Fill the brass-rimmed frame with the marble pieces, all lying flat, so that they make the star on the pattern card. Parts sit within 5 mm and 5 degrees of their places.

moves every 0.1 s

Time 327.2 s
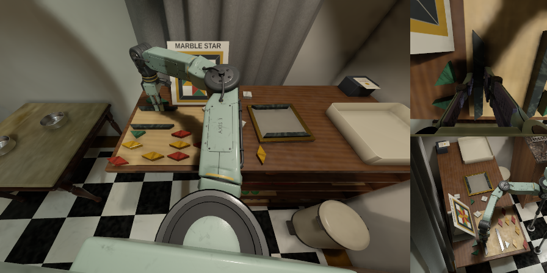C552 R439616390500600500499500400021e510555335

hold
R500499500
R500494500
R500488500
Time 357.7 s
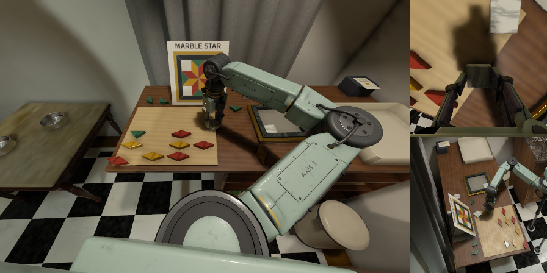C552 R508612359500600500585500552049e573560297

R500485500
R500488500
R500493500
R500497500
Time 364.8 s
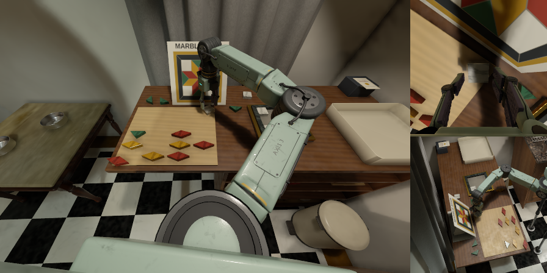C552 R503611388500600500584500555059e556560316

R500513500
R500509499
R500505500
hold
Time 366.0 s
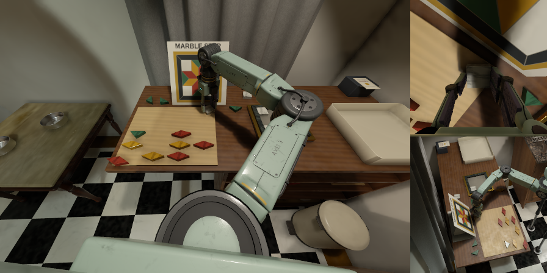C552 R503616388500600500584500555049e557562316

R500494500500500500490
R500488500
R500485500
R500484500
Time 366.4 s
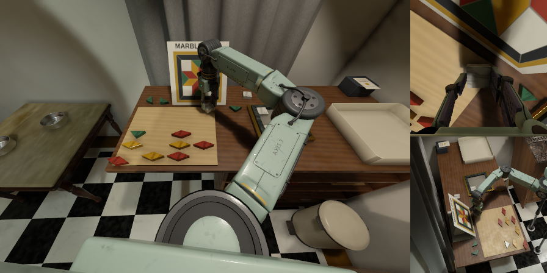C552 R503611388500600500584500555049e556560316

R500488500
R500492500
hold
hold
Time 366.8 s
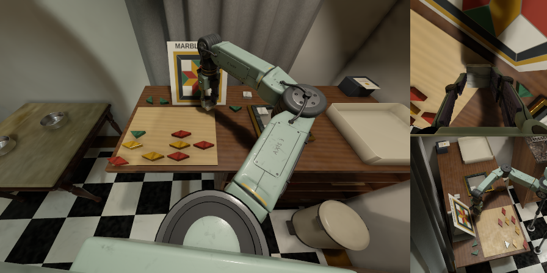C552 R503608388500600500583500555049e556558316

hold
R507491499500502500500
R515483499500504500500
R529482499500506500500
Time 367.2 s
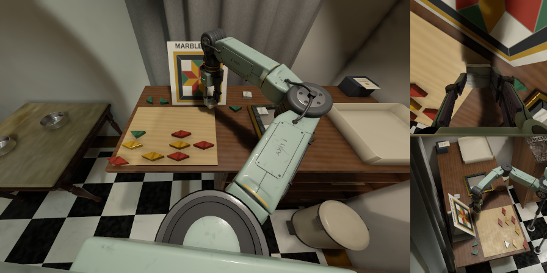C552 R507604388500600500586500552049e557556315

R542487498499507500500
R550494497499507500500
R553497497500508500500e520504481
R552499497500508500500
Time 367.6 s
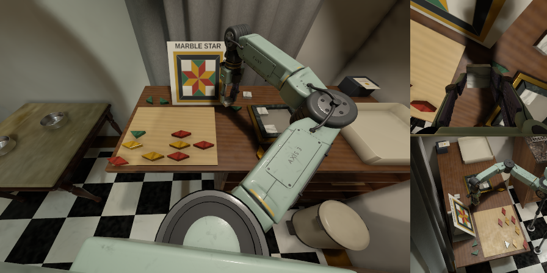C552 R529601387500600500591500541049e565556307

R553500498500508500500
R553500498500508499500
R553500497500508499500
R553499497500508500500
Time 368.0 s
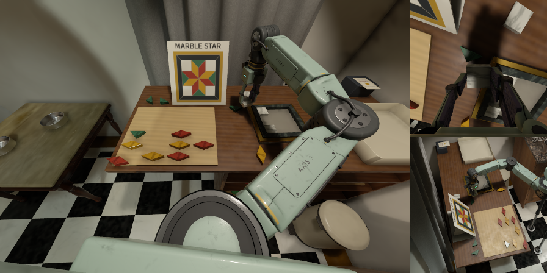C552 R551601386500600500595501530049e571557300

R553499498500508500500
R554500498500508499500
R554500497500508499500
R553499497500508499500
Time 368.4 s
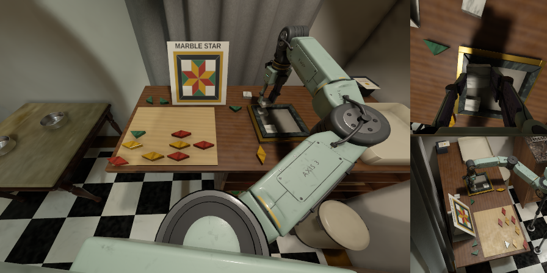C552 R575601385499600499598501519049e573557296

R553500497501508499500
R552501498501507499500
R549502498500507499500
R540507498500507499500
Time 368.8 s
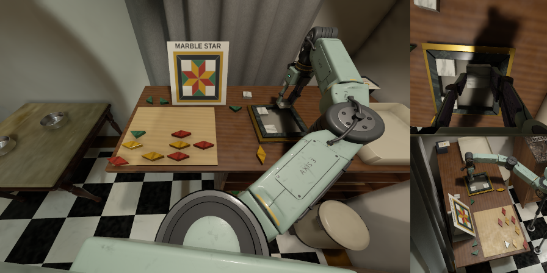C552 R596602383499600500600501508049e572557298

R528512499500505499500
R516513500
R505512501500501500500
R500508501
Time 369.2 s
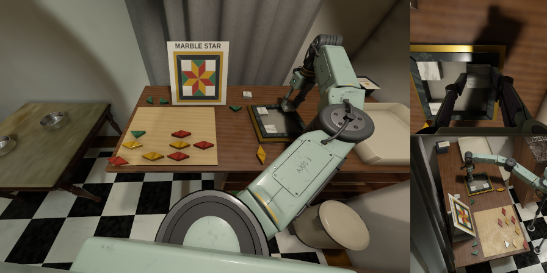C552 R602608383500600500600500504049e572560300

R500504500
hold
hold
R499500500
hold
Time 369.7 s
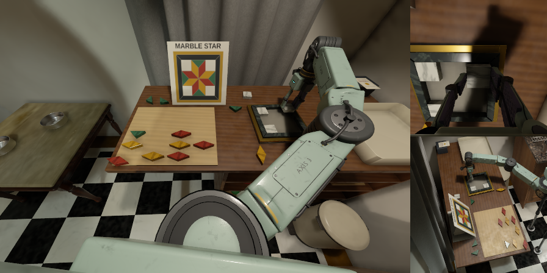C552 R602608383500600500600500504049e572561299

hold
R500502500
R499504500
R500506500
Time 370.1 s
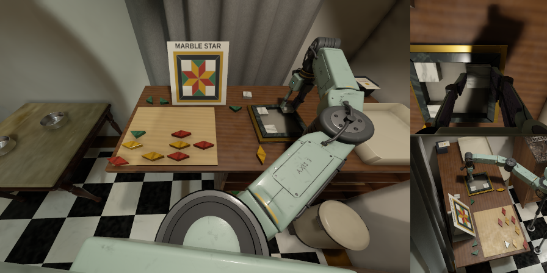C552 R602609383500600500600500504049e572561299

R500506500
R501507501
R502507502
R502506502
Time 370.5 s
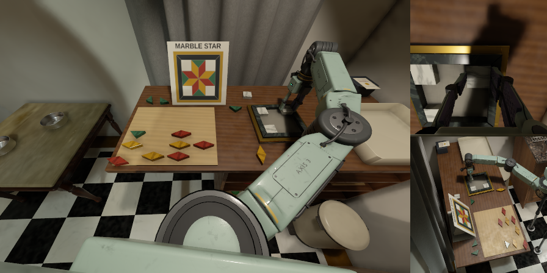C552 R602612384499600500600501504049e572563299

R501503501
hold
hold
R500501500500500500515
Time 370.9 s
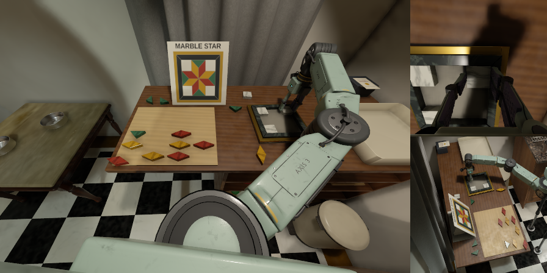C552 R603613384500600500600500504049e572563300

R500501500500500500506
hold
hold
R499494500500499500490
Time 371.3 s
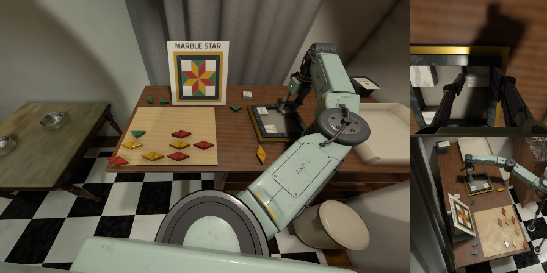C552 R603613384500600500600500504054e573563299

R497482501500498500500
R490470501500496500500
R479463502500495500500
R467465501500494500500
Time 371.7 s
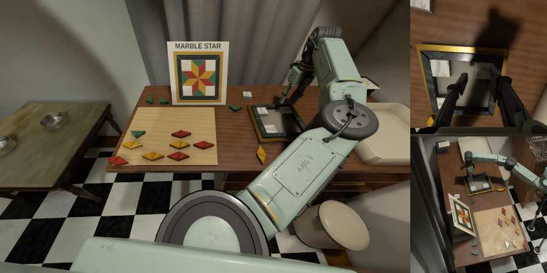C552 R596600385500600500599500510045e571557300

R457472498500493500500
R450480495500493500500
R447487492500493501500
R446493489499493501500
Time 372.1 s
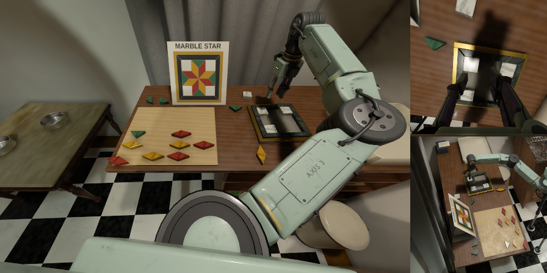C552 R575592382501600501598499521045e573552294

R446496486499493501500
R446498484499493501500
R448499482500493501500e504502495
R446500482500492501500
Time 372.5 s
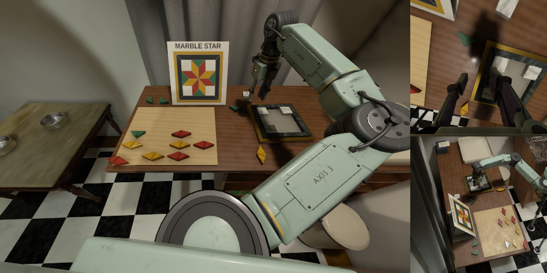C552 R552591375501600501595499531045e575551291

R446501481499492501500
R448500482499493501500
R448500483499493501500
R446500483500493501500
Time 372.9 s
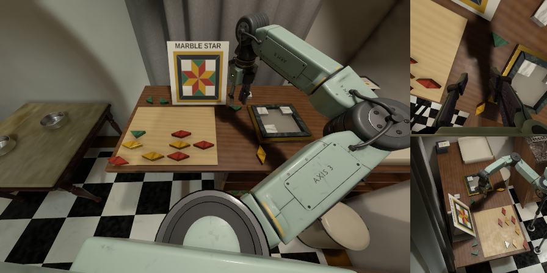C552 R529591367501600500591499541045e574550291

R445500484500493501500
R446500486499493501500
R446501489499493501500
R444501492500493501500
